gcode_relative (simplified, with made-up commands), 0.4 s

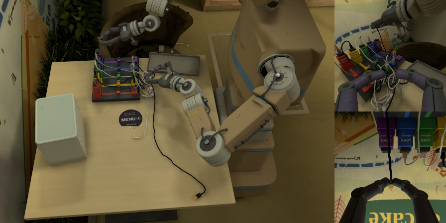R 665 -149 177, 93 2 -36, -1 100 3, 4, tips 0 -9 145, 0 11 145. L 451 -3 134, 63 -72 -31, -75 -66 0, 18, tips 0 17 130, 0 -17 131. Base. Camera 429 899 1124, -3 -57 -82, -100 4 1

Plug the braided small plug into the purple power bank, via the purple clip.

T1 G91 G1 X0.0 Y0.0 Z0.0 A0.0 B0.0 C0.0 S0.0
